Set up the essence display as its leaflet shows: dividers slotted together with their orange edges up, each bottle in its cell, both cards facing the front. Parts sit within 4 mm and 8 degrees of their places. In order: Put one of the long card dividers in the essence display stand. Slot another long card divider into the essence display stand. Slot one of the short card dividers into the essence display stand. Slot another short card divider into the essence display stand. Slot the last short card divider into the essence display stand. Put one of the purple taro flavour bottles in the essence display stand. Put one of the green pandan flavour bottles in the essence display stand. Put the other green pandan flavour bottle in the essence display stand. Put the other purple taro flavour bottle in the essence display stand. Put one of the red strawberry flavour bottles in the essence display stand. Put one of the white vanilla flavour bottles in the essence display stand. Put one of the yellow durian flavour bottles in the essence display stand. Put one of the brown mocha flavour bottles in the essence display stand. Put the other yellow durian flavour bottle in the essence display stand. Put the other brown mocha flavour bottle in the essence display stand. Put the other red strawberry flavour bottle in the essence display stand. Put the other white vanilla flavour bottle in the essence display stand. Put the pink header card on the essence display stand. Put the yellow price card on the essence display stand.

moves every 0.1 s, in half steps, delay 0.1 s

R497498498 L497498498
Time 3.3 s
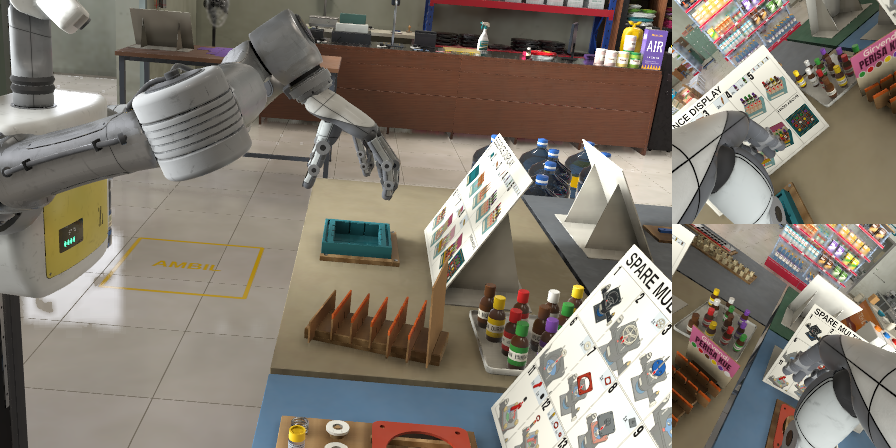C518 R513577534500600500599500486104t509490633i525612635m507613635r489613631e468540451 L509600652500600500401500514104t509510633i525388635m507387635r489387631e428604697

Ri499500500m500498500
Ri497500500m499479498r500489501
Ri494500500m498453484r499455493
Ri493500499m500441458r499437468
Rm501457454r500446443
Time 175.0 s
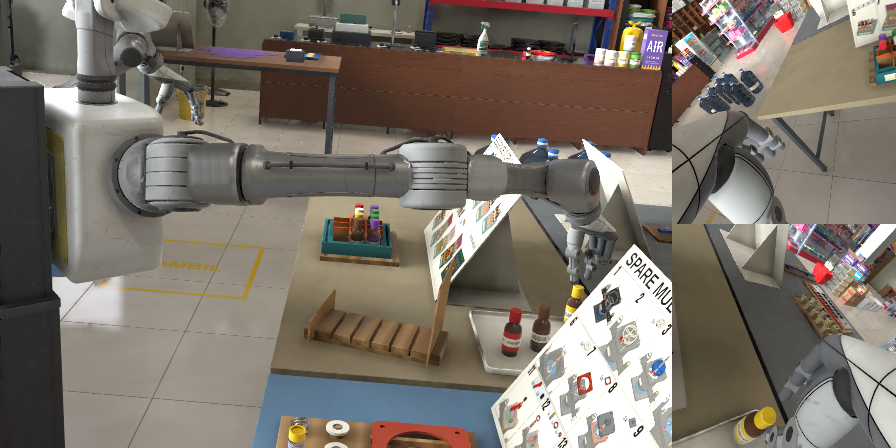C518 R631632599500600499578501563017t515528634i516574636m507547580r489543571e543570529 L403600734500600500422500438104t509510633i525388635m507387635r489387631e317605701

R497500500501500498500
hold
hold
hold
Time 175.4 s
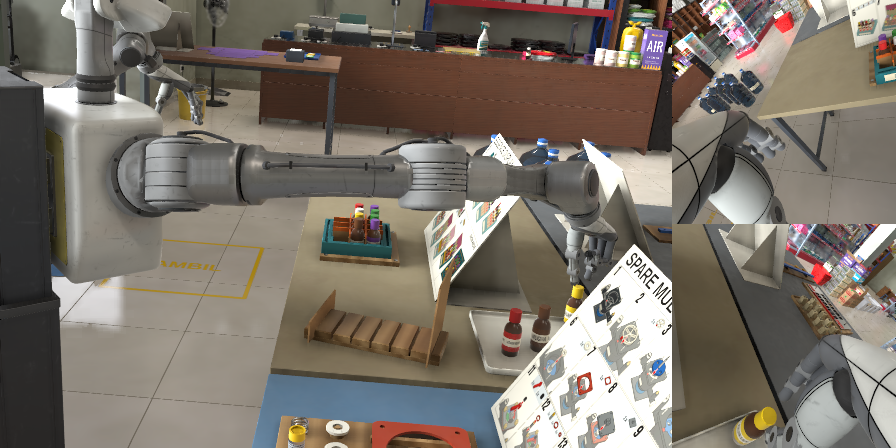C518 R631632600500600500578500563017t515528634i516574636m507547580r489543571e543570529 L403599734500600500422500438104t509510633i525388635m507387635r489387631e317605701

hold
hold
R496496499
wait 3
R500510500
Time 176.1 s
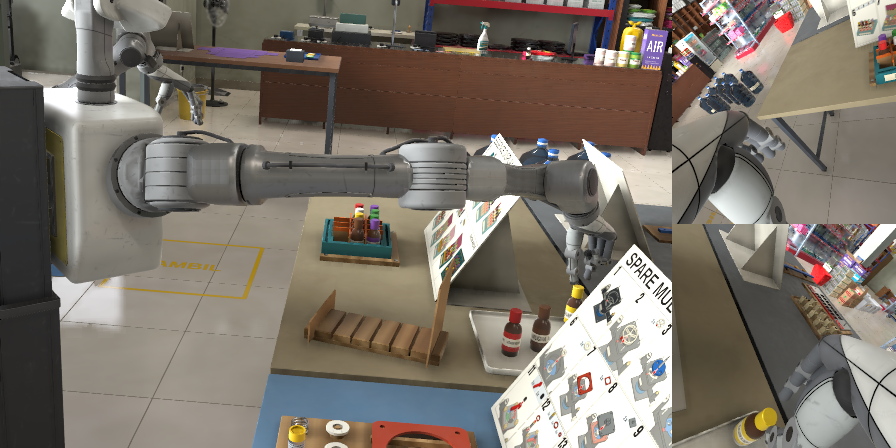C518 R631632600501600500578500563017t515528634i516574636m507547580r489543571e543570528 L403599734500600500422500438104t509510633i525388635m507387635r489387631e317605701

R499522502502500501500
R499532502
R498534499t500501500i500497500
R498532499t500504501i500494500
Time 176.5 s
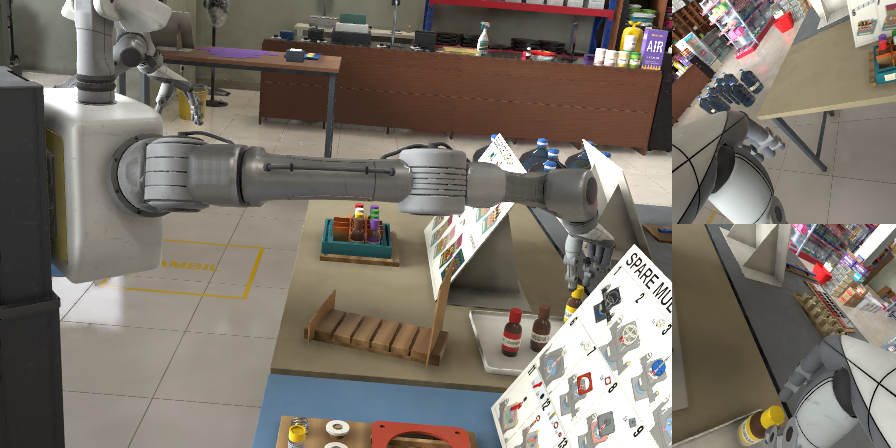C518 R631638600500600500578500563017t515528634i516574636m507547580r489543571e543573529 L403600734500600500422500438104t509510633i525388635m507387635r489387631e317605701

R497526498
Rt501504500i501494500
R498504496t501506500i501494500
Rt501506500i501494500
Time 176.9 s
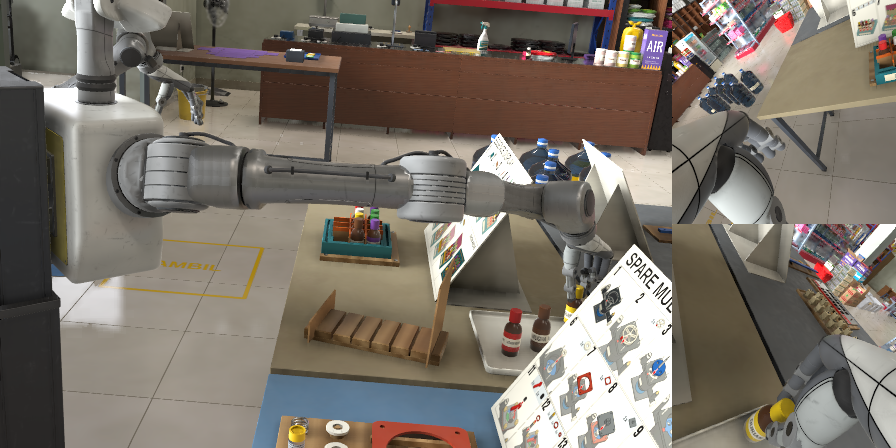C518 R631641600500600500578500563009t515532635i517567636m507547580r489543571e543575530 L403599734500600500422500438104t509510633i525388635m507387635r489387631e317605701

R498496499t500501499i500497499
R498480499t501506498i501492497m500500499r500500499
R497460498t501512496i502487495m500500496r500500497
R492440497t501516495i502486495
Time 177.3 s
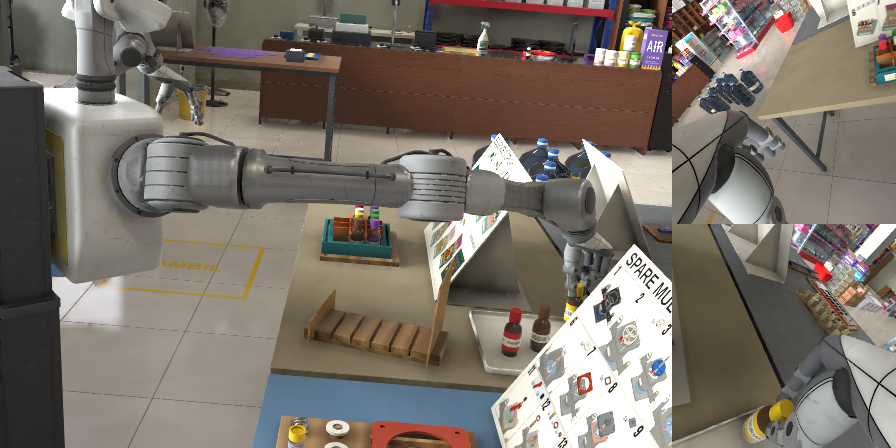C518 R631638600500600500578500563008t516532634i517565635m507548579r489543570e543573529 L403600734499600500422500438104t509510633i525388635m507387635r489387631e317605701

R481430496t501516496m500500497r500500497
R455432494t501516496m500500497r500500497e494450464
R427436491t501515496m500500497r500500497e488446439
R404446492499498502500t501515496m500500497r500500497
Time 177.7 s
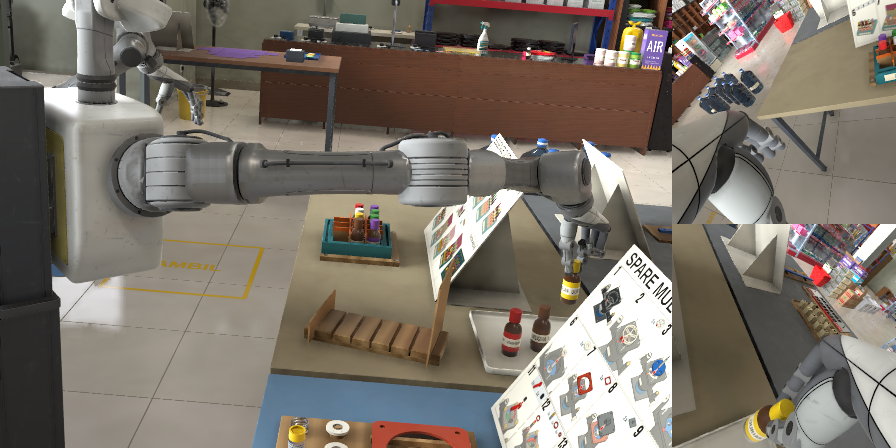C518 R623625600501600500578499563007t516533634i517565635m507548574r489543566e541564520 L403600734500600500422500438104t509510633i525388635m507387635r489387631e317605701

R392456496t501515496m500500497r500501497
R389462503t501515496m500500497r500501497
R388468508500498503500t501515495m500500497r500501497
R387472512t501515495m500500497r500501498
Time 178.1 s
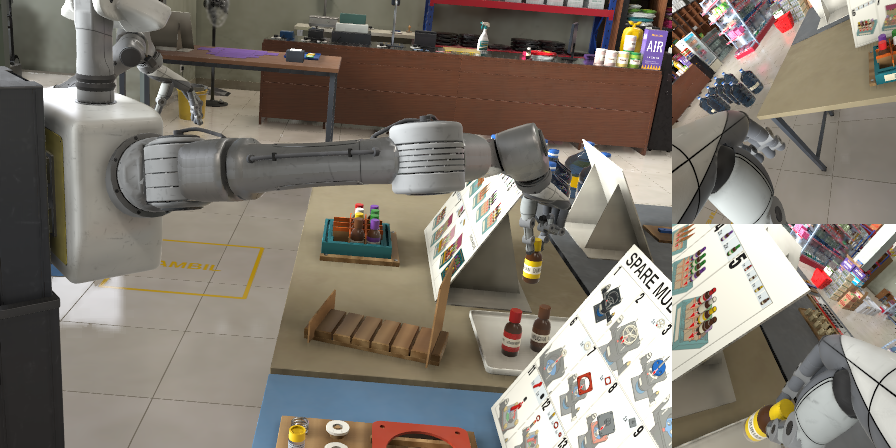C518 R601617600501600500577499564007t516533634i517565635m507548571r489544562e537557506 L403599734500600500422500438104t509510633i525388635m507387635r489387631e317605701

R387476519500498503500t501515495m500500497
R388478525t501515496m500501498r500502499e491478489
R388478532t501515496
R391480537499498502500t501515496
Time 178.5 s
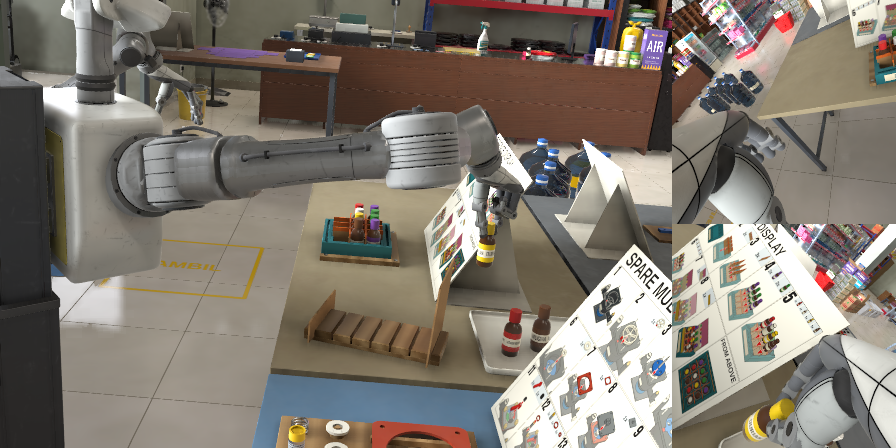C518 R578612606501600500577499564007t516533634i517565635m507549568r489546561e535553502 L403599734500600500422500438104t509510633i525388635m507387635r489387631e317605701

R392484543499496502500t501515496
R396486551t501515496
R399486557t501515496e513488554
R402490563500498503500t501515496e513488567
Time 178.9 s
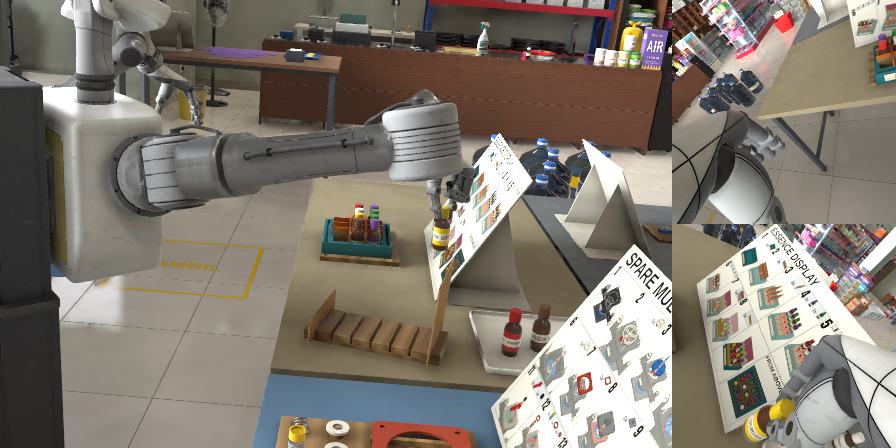C518 R558609616501600500576500565007t516533634i517565635m507549568r489547560e536551509 L403599734499600500422500438104t509510633i525388635m507387635r489387631e317605701

R406490568t501515496e513490577
R411492574499496502500t501515496e514494587
R418494579t501515495e511494597
R423496585t501515495e507496606
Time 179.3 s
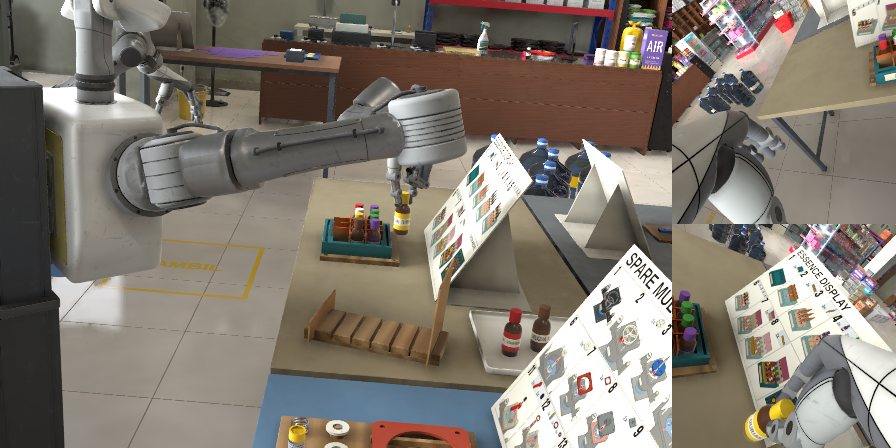C518 R539608631500600500574500567007t516533634i517565635m507549568r489547560e539549526 L403600734499600500422500438104t509510633i525388635m507387635r489387631e318605701

R428496589502498501500t500515495e499496610
R434498593t500515496e494500614
R441502595t500515496e486500614
R448504598500498500500t500515496
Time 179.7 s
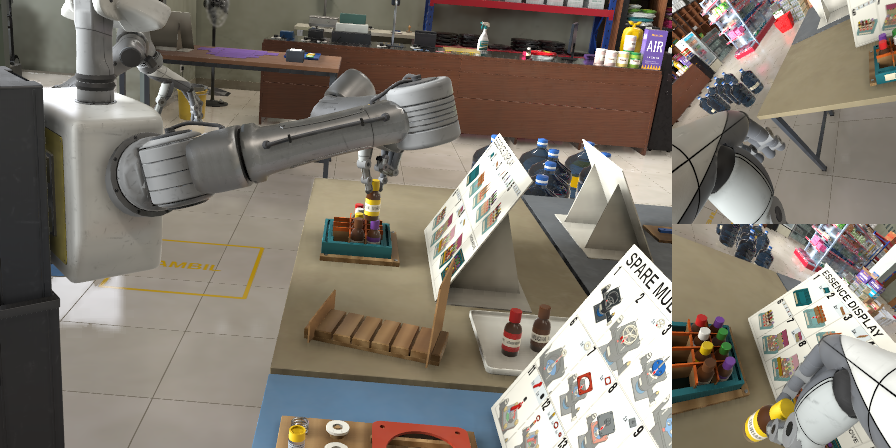C518 R526608651499600500574501567007t516533634i517565635m507549568r489547560e538549549 L403600734499600500422500438104t509510633i525388635m507387635r489387631e317605701

R453506602t500515496
R459506604503498500500t500515496
R465508606503498500500t500515496
R472512606t500515495e457518603
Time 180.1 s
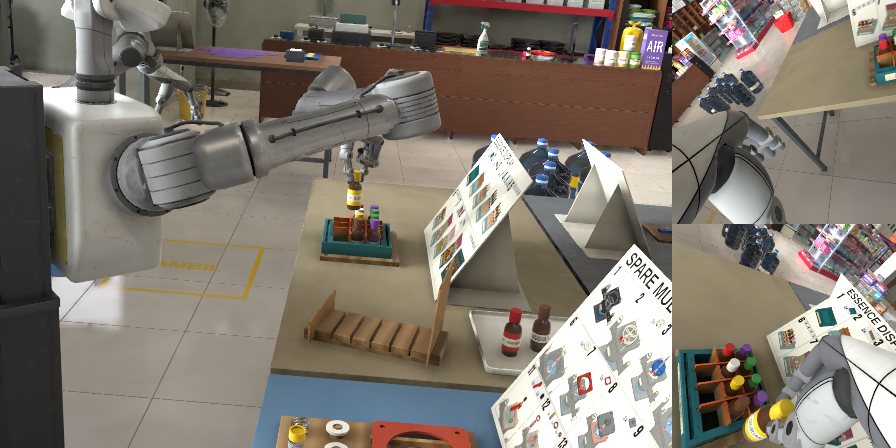C518 R518610673499600499573501568007t516533634i517565635m507549568r489547560e532551571 L403600734499600500422500438104t509510633i525388635m507387635r489387631e318605701

R477516607503498500500t500515495e451520601
R483520609t500515495e448526596
R489526606504498498500t500515496
R496532594t500515496
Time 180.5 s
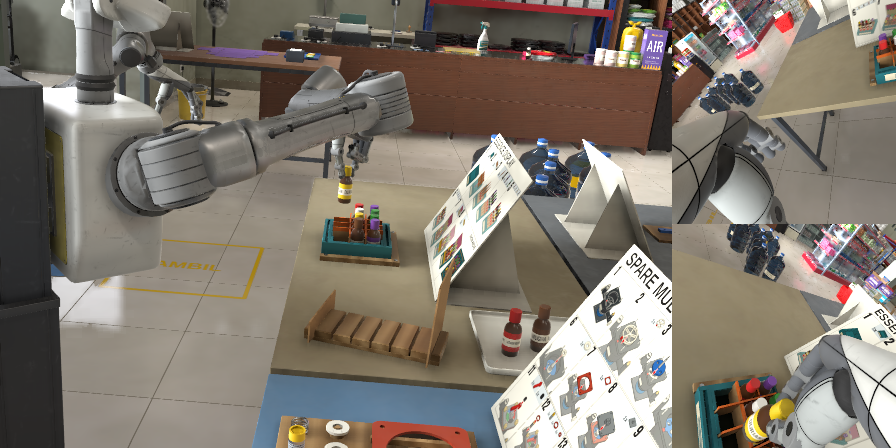C518 R514614696499600499572502569007t516534634i517565635m507549568r489547560e521556592 L403600734499600500422500438104t509510633i525388635m507387635r489387631e318605701

R499536576t500515496
R503538550t500515496
R504534525t500515496
R504520508t500515496
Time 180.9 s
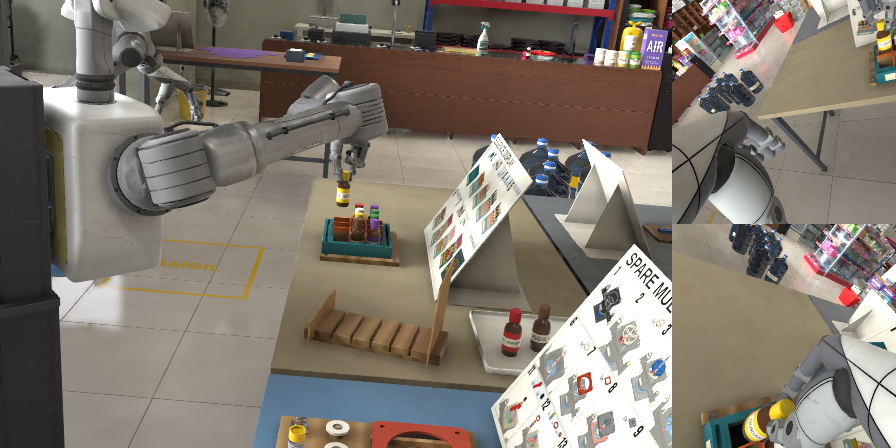C518 R514622708499600499572501569007t516533634i517565635m507549568r489547560e514563602 L403600734500600500422500438104t509510633i525388635m507387635r489387631e318605701

Rt500515495
R501500496t500515495
Rt500515495
Rt500515496
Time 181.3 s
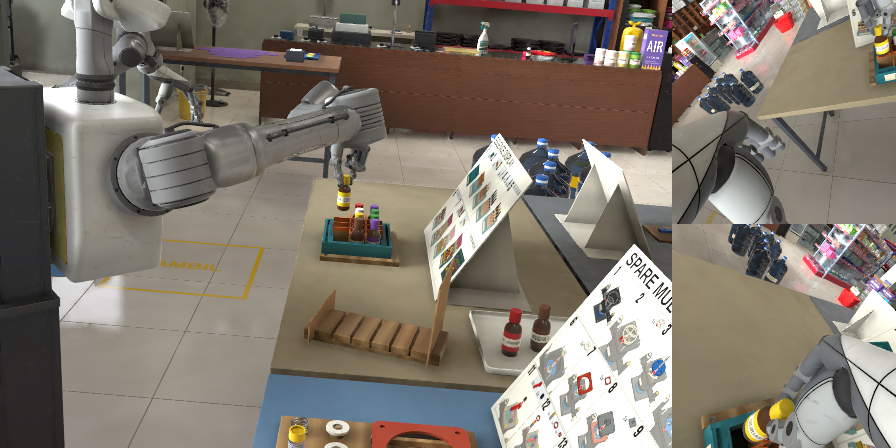C518 R514623709500600500572500569007t516534634i517565635m507549568r489547560e514564602 L403600734500600500422500438104t509510633i525388635m507387635r489387631e318605701

R501504496500498500500t500515496
R502514494498498499500t500515496
R502520494t500515496
R501524496t500515496
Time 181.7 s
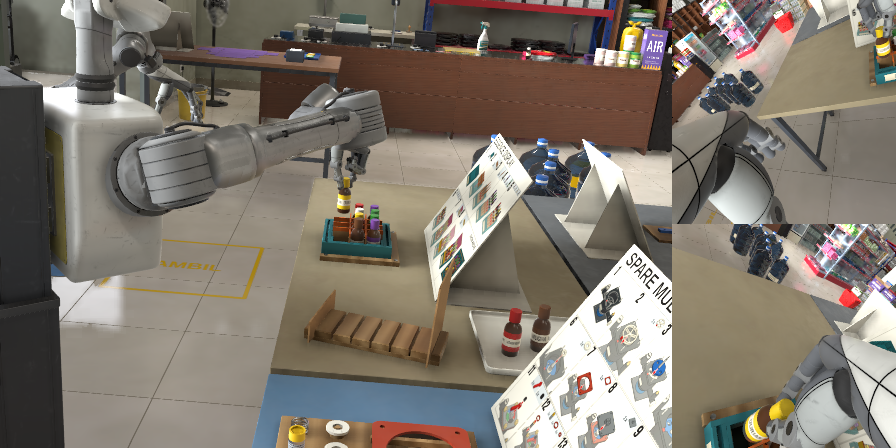C518 R514626708500600499571500570007t516533634i517565635m507549568r489547560e515565602 L403600734500600500422500438104t509510633i525388635m507387635r489387631e317605701

R500530497t500515495e495516506
R500538497499500502500t500515495
R500544497t500515495
R501546496t500515496
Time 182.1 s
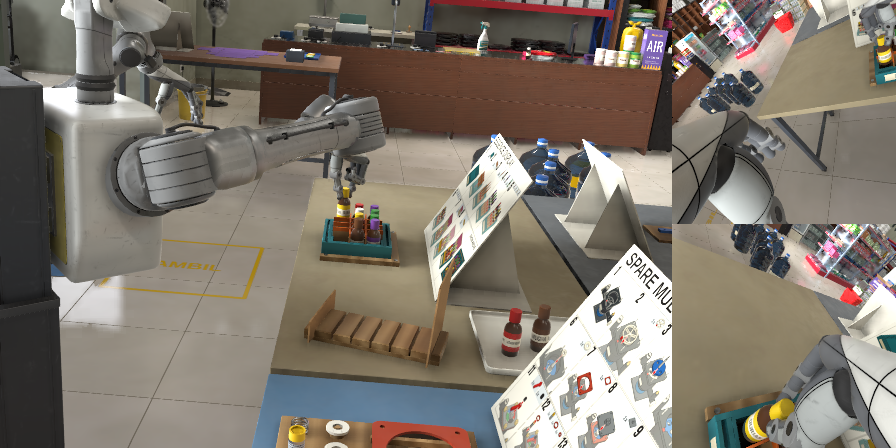C518 R514634708499600498571501570007t516534634i517565635m507549568r489547560e514569603 L403600734500600500422500438104t509510633i525388635m507387635r489387631e318605701

R501538496t500515496
R500530497t500511497i502490497
R500516497t500504499i501497499
R500508497t500500499i500501500
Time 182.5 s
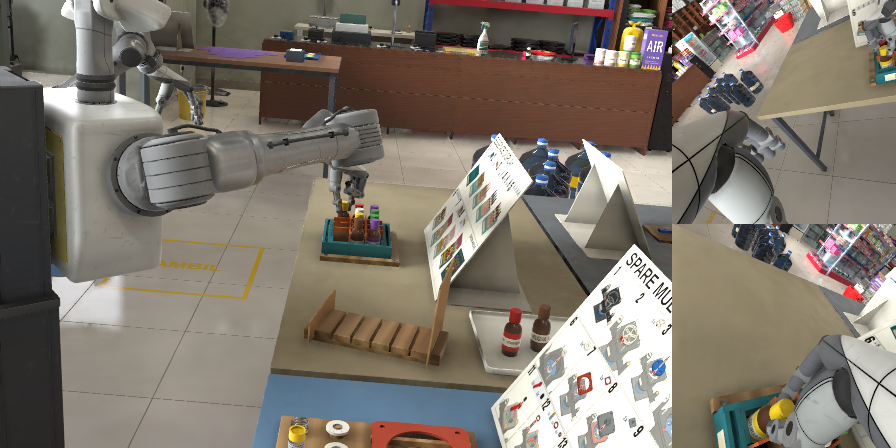C518 R515641708499600499571501570008t516533634i517566635m507549568r489547560e514574603 L403600734500600500422500438104t509510633i525388635m507387635r489387631e318605701

Rt500499500
R500500497t500499500i499500500
Rt500499500i500501500
Rt500498500i500503500
Rt499495500i500507500m500499503r500499503
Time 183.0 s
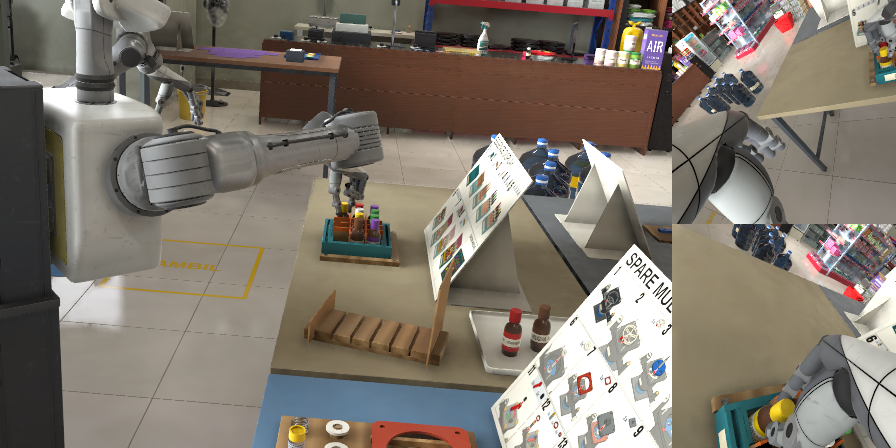C518 R515641708499600499571501570011t515531634i517567635m507549568r489547560e514574603 L403600734500600500422500438104t509510633i525388635m507387635r489387631e318605701

Ri499506500m500499504r500499506
R501498496t500498500m499499508r500499506
Rr500499506
Rm500500503r500498505
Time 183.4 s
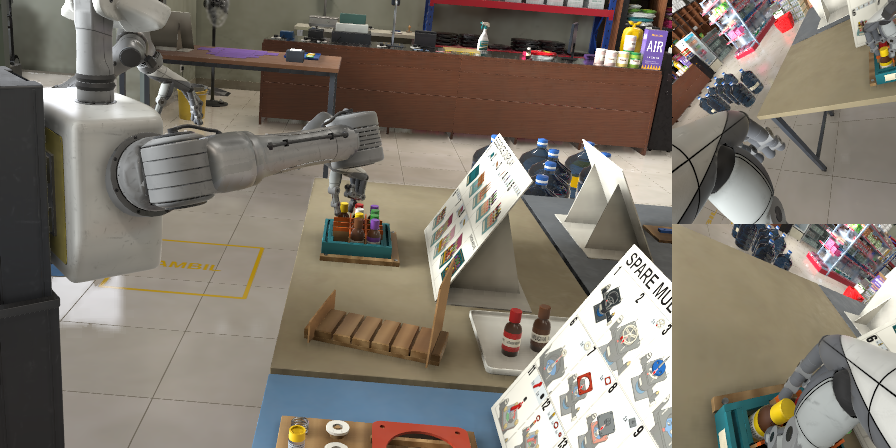C518 R515641708499600499571501570017t515527634i516574636m507547574r489545566e515574603 L403600734500600500422500438104t509510633i525388635m507387635r489387631e318605701

Rm500500502
Rm500500502r500499502
hold
R500488497m500500502r500500501
R500470497m500500502
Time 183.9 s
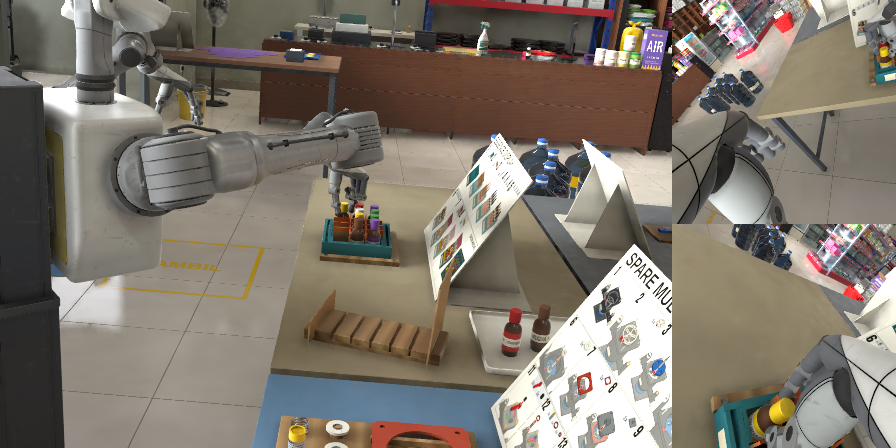C518 R515641708499600499571501570017t515527634i516574636m507547577r489543571e515574603 L403600734500600500422500438104t509510633i525388635m507387635r489387631e318605701

R503452490m500500502e502470497
R506438475m500500502e514456481
R514434451
R524440423500502500500
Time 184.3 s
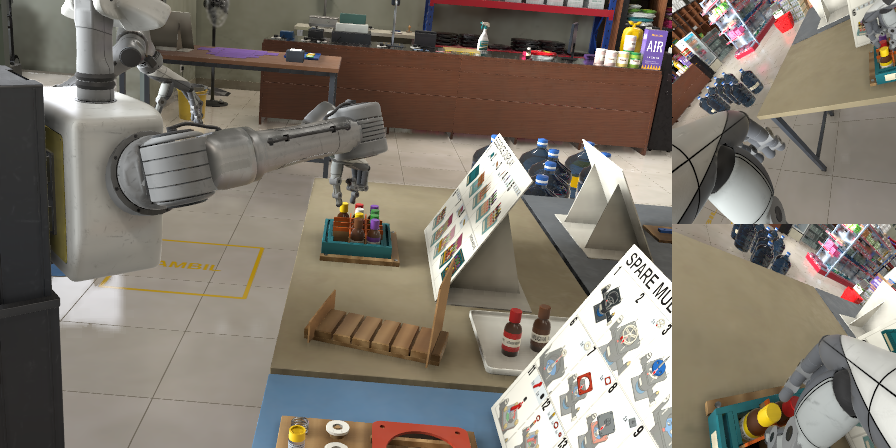C518 R515631705500600499571501570017t515527634i516574636m507547580r489544571e518566598 L403600734500600500422500438104t509510633i525388635m507387635r489387631e318605701

R533446403
R541456393e558466411
R543466390499502502500e552468409
R547472391e546474407
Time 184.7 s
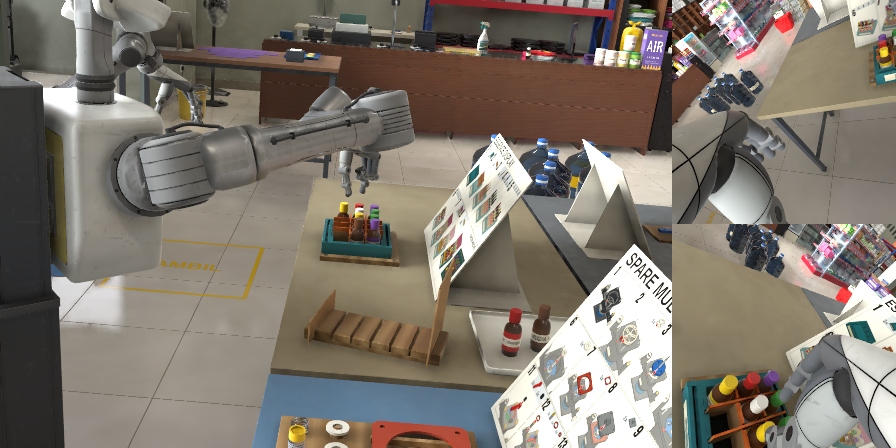C518 R522622686500600500572500569017t515527634i516574636m507547580r489544571e530559579 L403599734500600500422500438104t509510633i525388635m507387635r489387631e318605701

R549478392497502500500e541482403
R552480392497502500500e535484402
R556482392499502502500e530486398
R558486394499502502500e524488396
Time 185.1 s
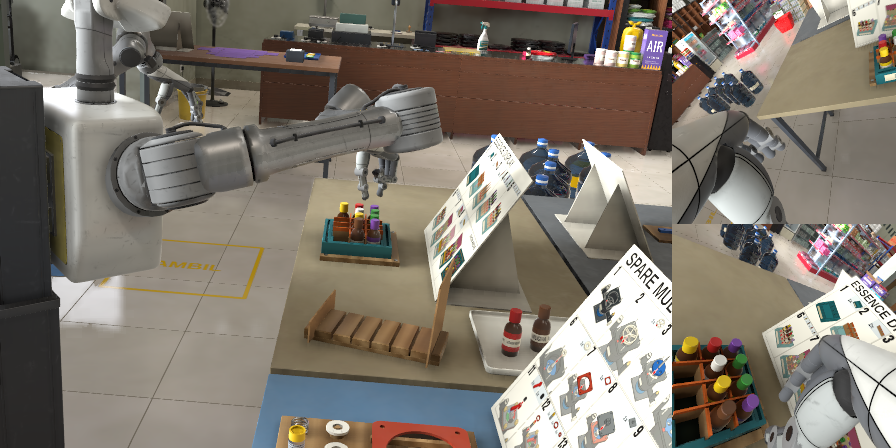C518 R532617665500600500573500568017t515527634i516574636m507547580r489544571e538555557 L403600734500600500422500438104t509510633i525388635m507387635r489387631e317605701

R559488395e517492399
R561490396499502502500e511494397
R564492398500504500500e507496396
R567494398e500496398
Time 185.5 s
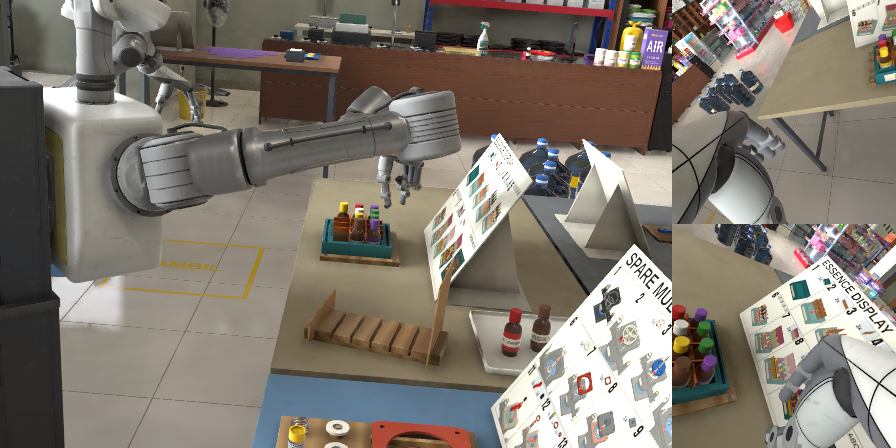C518 R544615644500600500574500567017t515527634i516574636m507547580r489544571e540553535 L403600734500600500422500438104t509510633i525388635m507387635r489387631e317605701

R566496399
R567498401499502502500
R569498405
R574500405500502500500
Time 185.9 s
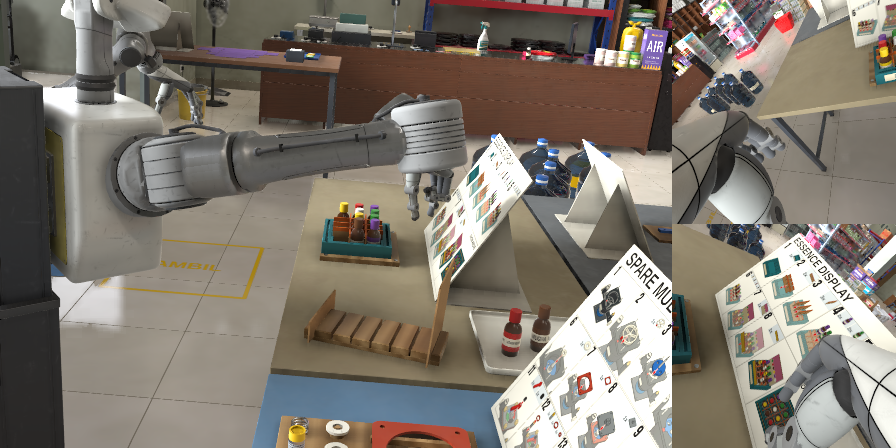C518 R558614624500600500575500566017t515527634i516574636m507547580r489544571e538553514 L403600734500600500422500438104t509510633i525388635m507387635r489387631e317605701

R576502407500502500500e480498426
R576506407500504500500e478496432
R576506412
R578510413
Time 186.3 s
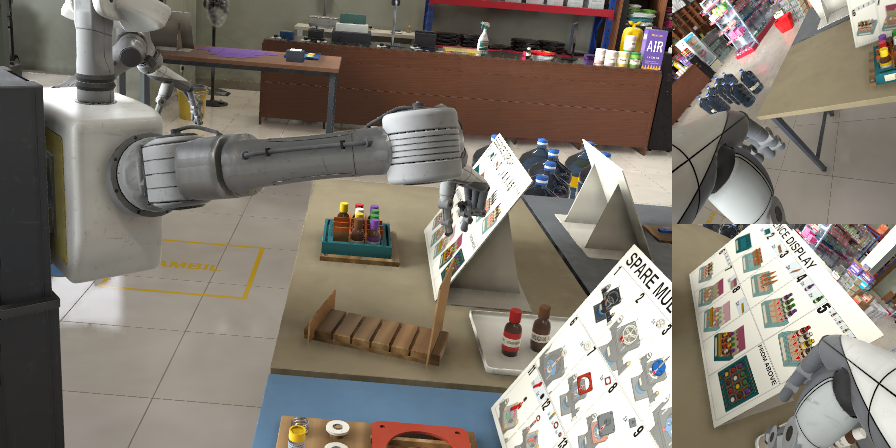C518 R573615605500600500576500565017t515527634i516574636m507547580r489544571e533553499 L403599734500600500422500438104t509510633i525388635m507387635r489387631e318605701

R580514414498502499500
R581516416
R583520420501502498500
R585526424501502498500e495506486
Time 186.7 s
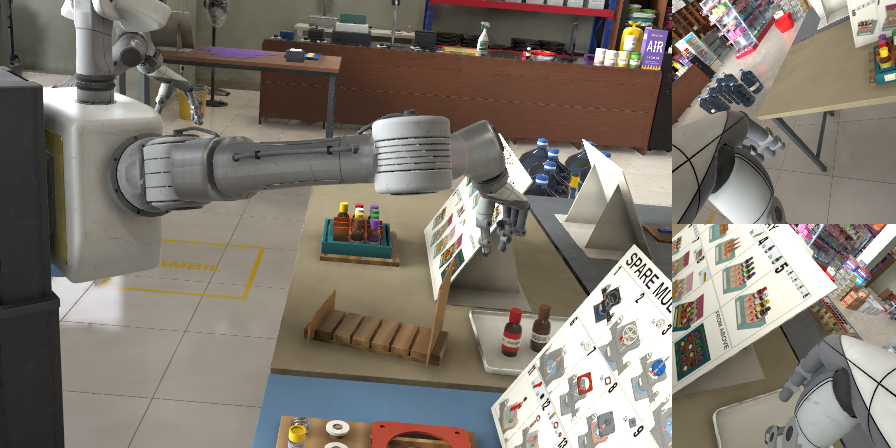C518 R589619588500600500577500564017t515527634i516574636m507547580r489544571e530555491 L403599734500600500422500438104t509510633i525388635m507387635r489387631e318605701

R581536430
R570540442
R551544458500502500500
R529542477
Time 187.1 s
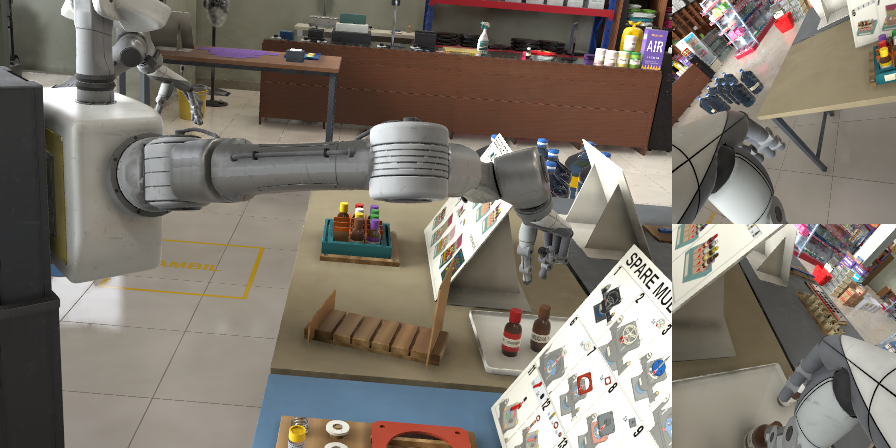C518 R605626574500600500577500564017t515527634i516574636m507547580r489544571e531558491 L403599734500600500422500438104t509510633i525388635m507387635r489387631e318605701

R513530489
R501516496
R498502499
hold
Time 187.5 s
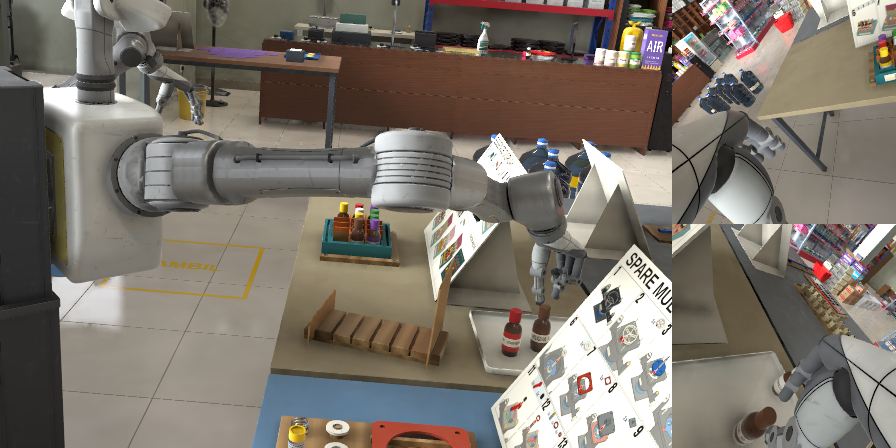C518 R608632572500600500578500563017t515527634i516574636m507547580r489544571e531559491 L403599734500600500422500438104t509510633i525388635m507387635r489387631e318605701

hold
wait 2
R497498500
hold
hold
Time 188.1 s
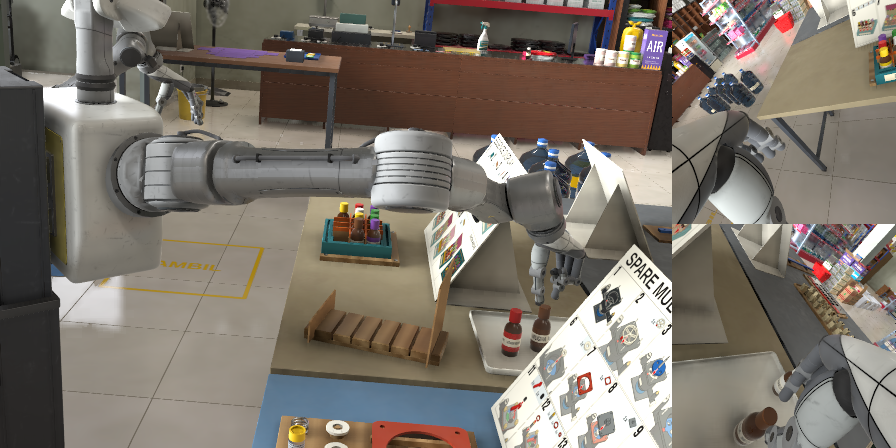C518 R608632573500600500578500563017t515527634i516574636m507547580r489544571e531559491 L403599734500600500422500438104t509510633i525388635m507387635r489387631e318605701

hold
R500510500
R500522503
R500532500
R500534500500500497500t500502500i500498500
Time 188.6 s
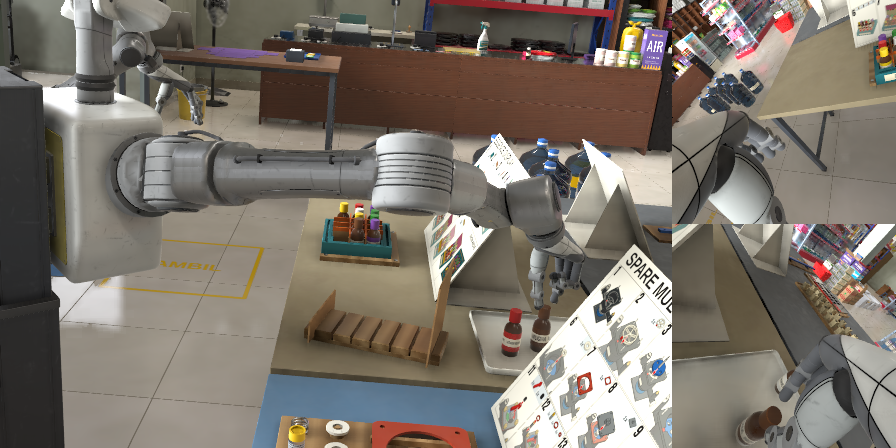C518 R608636573500600500578500563017t515527634i516574636m507547580r489544571e532561492 L403599734500600500422500438104t509510633i525388635m507387635r489387631e318605701

R498530499t501505500i500494500
R498524499
R498512499t501504500i501494500
Rt501504500i501494500
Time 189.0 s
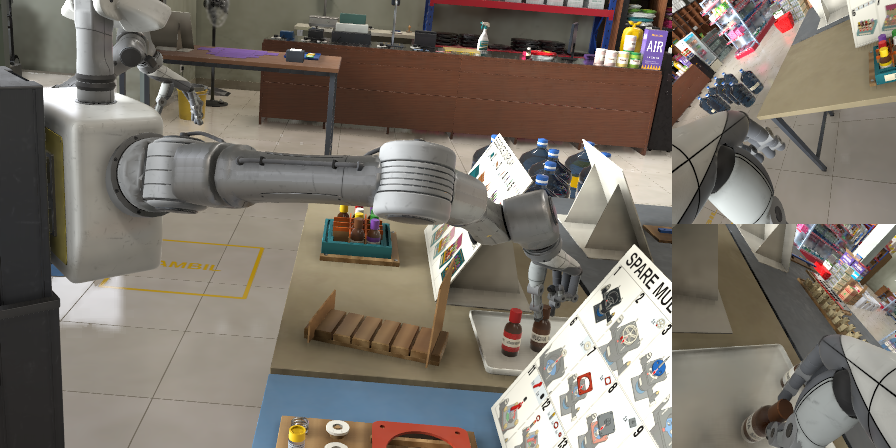C518 R608641573501600500578500563009t516532634i516569636m507547580r489544571e533563493 L403599734500600500422500438104t509510633i525388635m507387635r489387631e318605701

Ri501494500
R498496499t500502499i500497499
R498480499t501507498i501492497m500500498r500500498
R496460499t501513496i502488495m500500496r500500497
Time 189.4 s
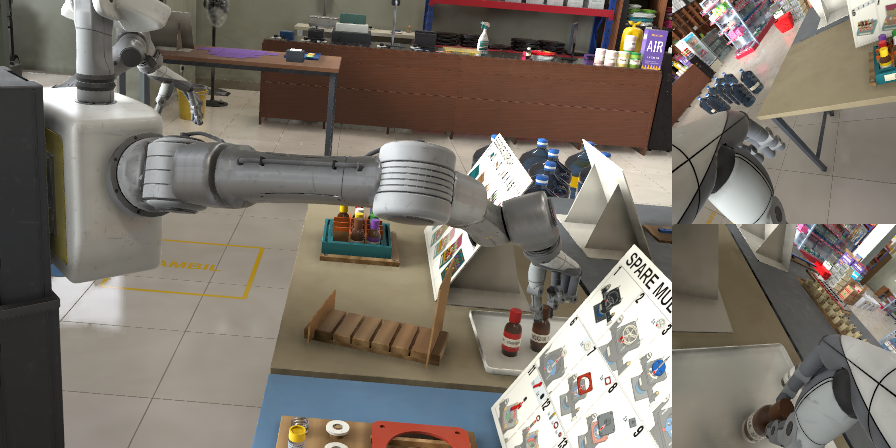C518 R608640573501600500578500563008t516532634i517566636m507547580r489544571e533563493 L403600734500600500422500438104t509510633i525388635m507387635r489387631e317605701

R484438508t501515496i502487496r500500497e492470497
R469426519t501515496i502487496m500500497r500500497
R447428536t501515496m500500497r500500497
R429436547t501514496m500500497r500500497
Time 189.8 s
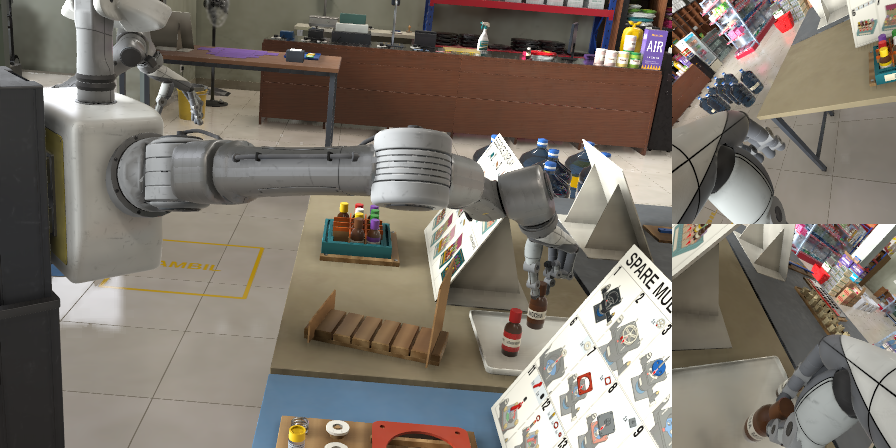C518 R602627577501600500578499563006t516534634i517566635m507547575r489544567e530557491 L403599734500600500422500438104t509510633i525388635m507387635r489387631e317605701

R419448560499498502500t501514496m500500497r500500497
R416456565t501514496m500500497r500501497
R415464569t501514496m500500497r500501497
R418468572502498501500t501514496m500500497r500501497e511484533
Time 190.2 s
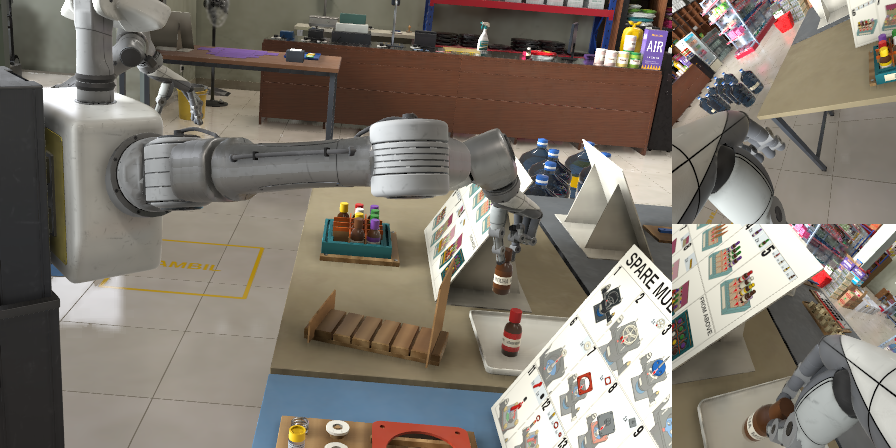C518 R586618590501600499577499563006t516534634i517566635m507547572r489544563e531555492 L403599734499600500422500438104t509510633i525388635m507387635r489387631e318605701

R419474574502496501500t501514496m500500497
R419476577t501514496m500501497r500501498
R421480578t501514496
R422482579499498502500t501514496r499502499
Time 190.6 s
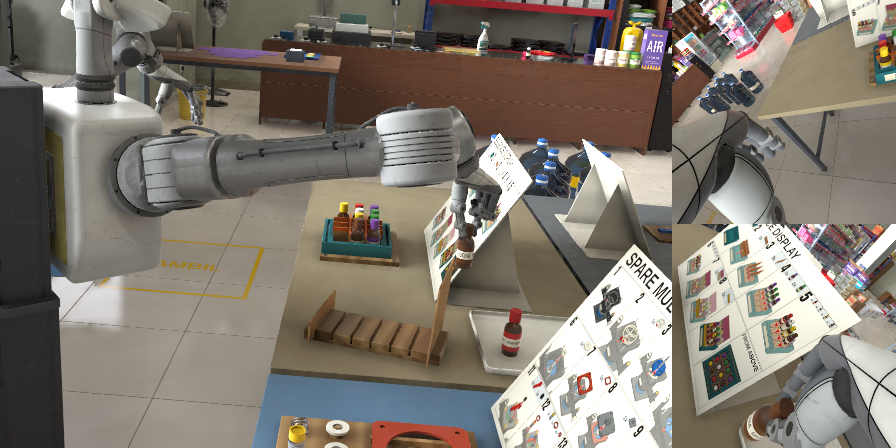C518 R570613606501600500576499564007t516534634i517566635m507548568r489545561e534552501 L403599734499600500422500438104t509510633i525388635m507387635r489387631e318605701

R424484581t501514496
R424486583500496500500t501514496e518490580
R426488585t501514496
R428490586t501514496
